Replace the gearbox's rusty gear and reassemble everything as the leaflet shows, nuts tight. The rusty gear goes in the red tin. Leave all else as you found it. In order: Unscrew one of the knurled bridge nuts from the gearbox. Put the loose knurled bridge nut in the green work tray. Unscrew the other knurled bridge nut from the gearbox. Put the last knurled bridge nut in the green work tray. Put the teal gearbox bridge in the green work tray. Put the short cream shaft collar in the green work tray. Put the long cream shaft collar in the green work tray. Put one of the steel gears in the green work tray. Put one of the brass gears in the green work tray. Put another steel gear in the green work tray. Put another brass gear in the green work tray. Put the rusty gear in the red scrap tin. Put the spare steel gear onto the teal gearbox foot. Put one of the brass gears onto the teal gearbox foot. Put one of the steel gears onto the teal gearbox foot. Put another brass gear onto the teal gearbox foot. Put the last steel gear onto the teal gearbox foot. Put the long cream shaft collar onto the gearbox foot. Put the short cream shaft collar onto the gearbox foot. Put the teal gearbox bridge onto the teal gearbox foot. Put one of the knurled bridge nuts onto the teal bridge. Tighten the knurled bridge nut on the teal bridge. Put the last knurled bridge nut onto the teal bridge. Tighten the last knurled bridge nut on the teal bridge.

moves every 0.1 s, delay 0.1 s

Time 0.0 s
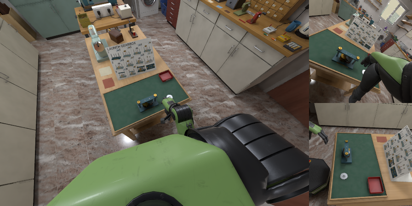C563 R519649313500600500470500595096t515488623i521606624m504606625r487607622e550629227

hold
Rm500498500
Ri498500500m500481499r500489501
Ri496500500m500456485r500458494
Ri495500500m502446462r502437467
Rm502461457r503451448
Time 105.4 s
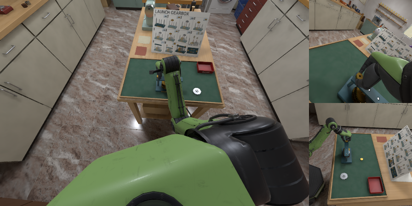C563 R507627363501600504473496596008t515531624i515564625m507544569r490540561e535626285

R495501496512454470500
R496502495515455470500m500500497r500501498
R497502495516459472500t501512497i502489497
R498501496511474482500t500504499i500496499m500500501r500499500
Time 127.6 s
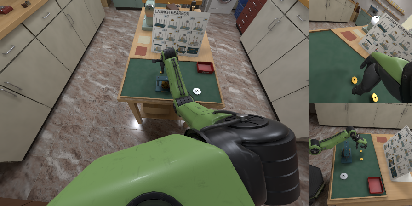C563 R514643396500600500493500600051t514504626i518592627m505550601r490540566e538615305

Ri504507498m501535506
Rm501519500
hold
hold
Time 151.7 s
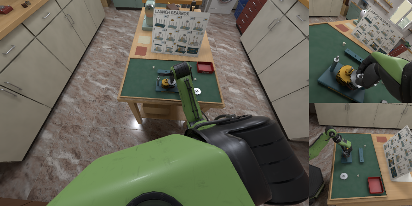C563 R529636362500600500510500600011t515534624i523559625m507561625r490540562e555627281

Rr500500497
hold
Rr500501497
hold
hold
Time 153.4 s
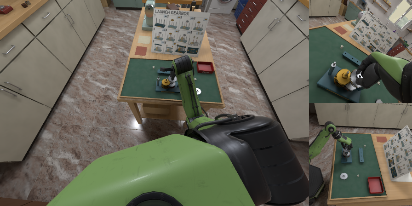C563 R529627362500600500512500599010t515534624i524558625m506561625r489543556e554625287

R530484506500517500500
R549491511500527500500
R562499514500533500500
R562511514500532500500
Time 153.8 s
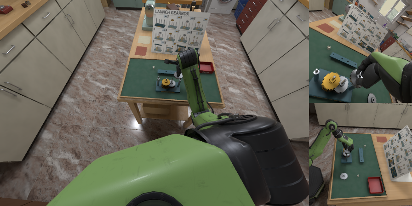C563 R541621364500600500535500594010t515534624i524558625m506561625r489543556e562620292

R552524511500526500500
R532544506500511499500
R513559501501497499500
R503555498501491500500
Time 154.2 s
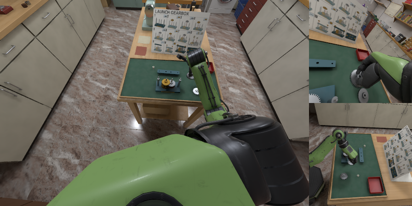C563 R561632370500600499565501576010t515534624i524558625m506561625r489543556e575616291

R500541498500492500500
R499526499500494500500m500491496
R499516500t501509497i499496498m500493497
R499507500t500503499i500498499m500498499
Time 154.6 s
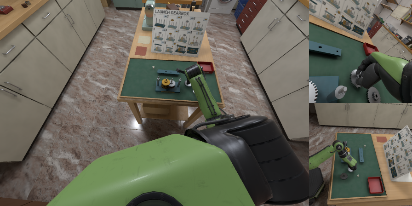C563 R562650369500600499557500582010t515534624i524558625m506561625r489543556e576620282

Rt500499500i500501500m500501500
Rt500498500i500502500m500503500
Rt500497500i500504500m500503500
Rt500497500i500504500m500504500
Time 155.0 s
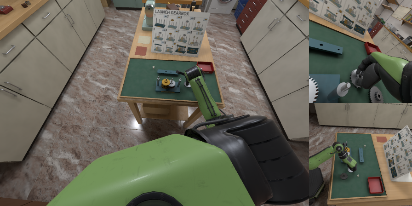C563 R562652370500600500556500583015t514532624i524560625m506563625r489543556e576620281

Ri500504500r500500501
R500499500i500503500m500501500r500498505
R500493500500501500500t501499500i500502500r501497506
R500485500500502500500r501498506
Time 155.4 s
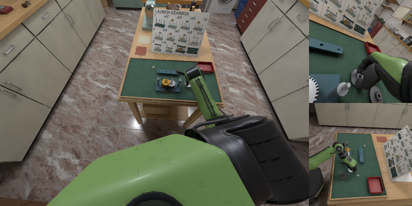C563 R562652369500600500556500583021t514529624i524564625m506566625r489541559e576620281

R499476500500504500500r500500505
R500467500500506500500r500500504
R500457500500508500500i499501501
R497451500500507500500
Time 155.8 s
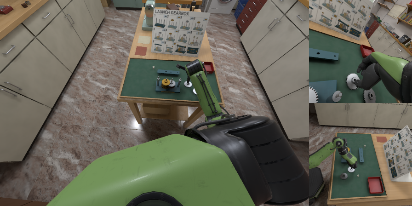C563 R562640369500600500562500579022t515529624i524565625m506566625r490540565e576618285

R482456497500497500500t500499500
R465467494500484500500
R449483492499474500500
R439494491499468500500
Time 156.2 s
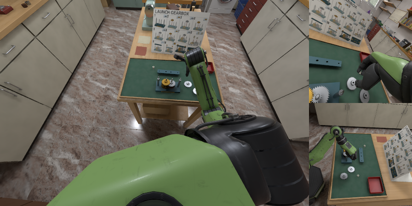C563 R552624368500600501553499585023t515528624i523566626m506566625r490540566e571616293

R435500490500466500500
R437500491500468500500
R449501492500475500500
R463500495500482500500
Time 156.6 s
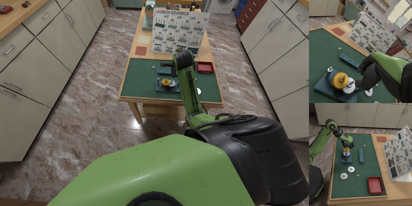C563 R527623363500600500509500600023t515528624i523566626m506566625r490540566e553623291

R481501497500491500500
R493500499
hold
hold
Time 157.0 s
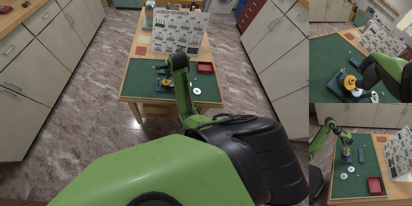C563 R520623362500600500497500600023t515528624i523566626m506566625r490540566e545624289

hold
R499500500500500500500
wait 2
R500512500
R501524500
R501532500500499500500
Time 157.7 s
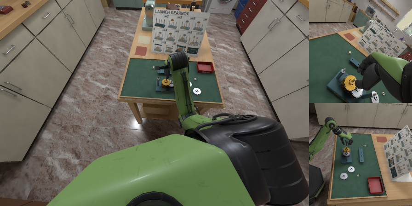C563 R520625362500600500497500600023t515528624i523566626m506566625r490540566e545625288

R500531500
R500523500500499500500
R500513499t500503501i500494500m501496500
R500505500t500504501i500493500m501495500
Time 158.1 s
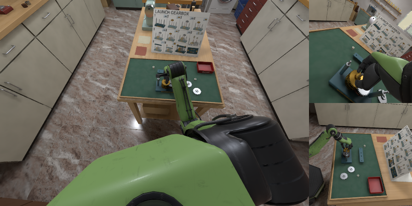C563 R520637362500600500495500600023t515528624i523566626m506566625r490540566e547628281

Rt500505500i500493499m500495500
Rt500506499i500492499m500494499
R500502499t500506499i500498499m500494499
R500502499t500504499i499497499m500498499
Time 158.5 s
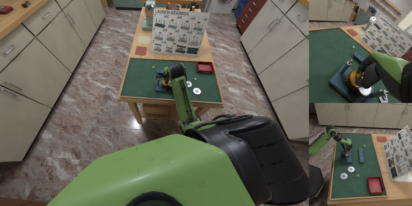C563 R520638363500600500495500600013t515532625i524559626m507560626r490540566e547628281

Rt501510497i499495498m499497498r500500498
Rt502515495i499492497m499494497r500500497
Rr500500497
Ri498491497m500493497r500500497
Rr500500497
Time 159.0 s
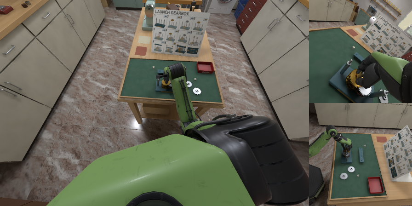C563 R520638363500600500495500600010t515534624i525559625m506559625r490540563e547628281

R500501500r500500497
R500498500
R500494499r500501497
R500486500
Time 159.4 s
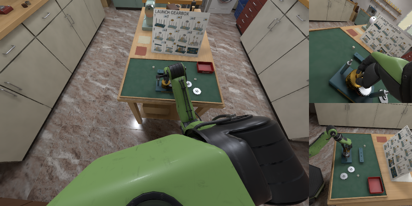C563 R520638362500600500495500600010t515534624i524559626m506559625r490540559e547628281

R500479500500501500500
R500478499r500501499
R500480499500501500500
R500488500
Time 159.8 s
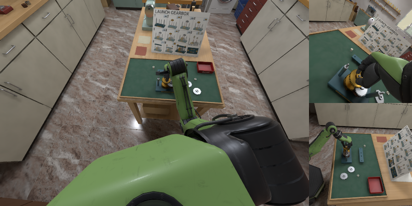C563 R520631362500600500496500600010t515534624i524559626m506559625r490541557e546626285

Rr500501499
R499499499
hold
R500498500
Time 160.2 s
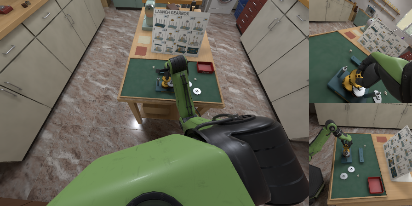C563 R520628362500600500497500600010t515534624i524559626m506559625r490543556e546626286

R500492500
R497486500
R486483504500494500500
R470485509500488500500
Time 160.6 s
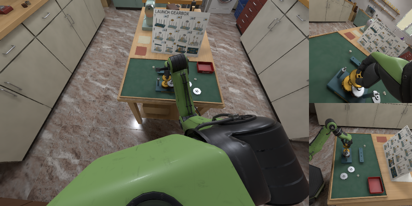C563 R520625362500600500497500600010t515534624i524559626m506559625r490543556e545625288

R451491515500480500500
R439499519500476500500
R439511519500477500500
R448525516500482500500
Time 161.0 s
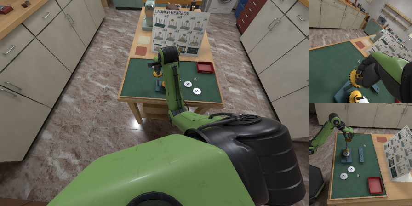C563 R502622368500600500471501596010t515534624i524559626m506559625r490543556e529621294

R469545509
R488559502501498501500
R499556498
R501541498
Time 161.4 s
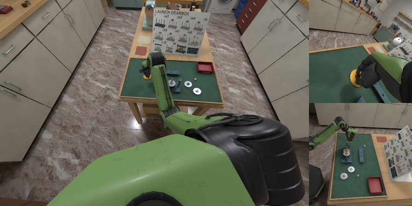C563 R488639372500600499456501590010t515534624i524559626m506559625r490543556e522621290

R501526499
R500516500t501510497i498492497m500496498
R500507500t500503499i499497499m500499499
Rt500499500i500501500m500501500
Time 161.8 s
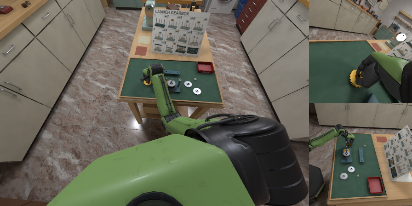C563 R488652372500600500457500590010t515534624i524559626m506559625r490543556e523624285

Rt500498500i500503500m500502500
Rt500497500i500504500m500503500
Rt500496500i500504500m500504500
Ri500505500m500504500r500498504
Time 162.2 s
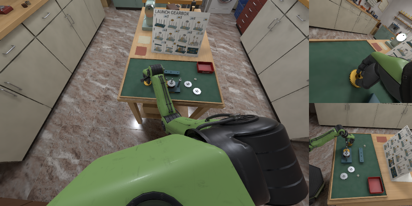C563 R488652372500600500457500590016t515531624i524562625m506561625r490543556e523624285

Ri500503500r500497506
Rr500498508
R500497500t500499500
R500490500r500500504
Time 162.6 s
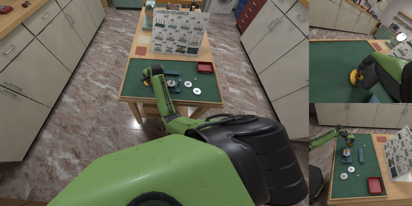C563 R488652372500600500457500590023t515528624i524566625m506565625r490540562e523624285

R500481500t500501500
R500472500t500501500
R500462500500499500500
R500452500
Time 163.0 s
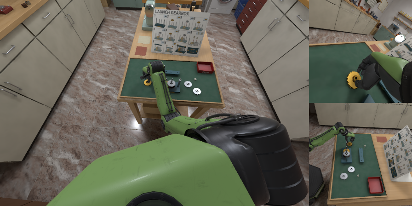C563 R488645372500600500457500590023t515528624i524566625m506565625r490540566e523623287

R509452498500502500500
R526461493499508500500
R544475489499515500500
R557489485500521500500
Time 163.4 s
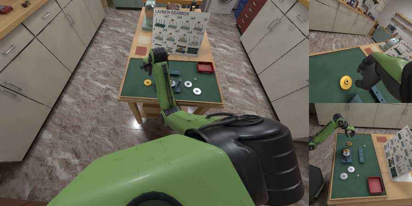C563 R493626371500600500460500592022t515528624i524566625m506565625r490540566e523620293

R563498484500525500500
R564501483499527500500
R555501486499524500500
R542501490500519499500
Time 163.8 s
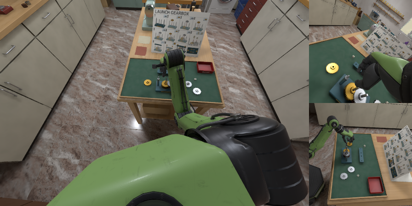C563 R517623365499600500494500600022t515528624i524566625m506565625r490540566e542624291

R527500494500512499500
R513500497499506499500
hold
hold
